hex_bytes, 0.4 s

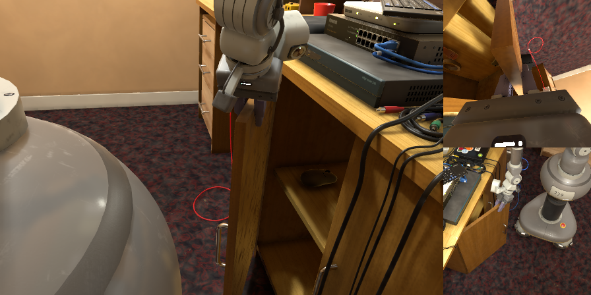R 64 242 547, 13 88 45, -96 0 27, 22. Camera 929, 2 50 87, 100 -4 0

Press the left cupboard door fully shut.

7F88877FF838802872FFF
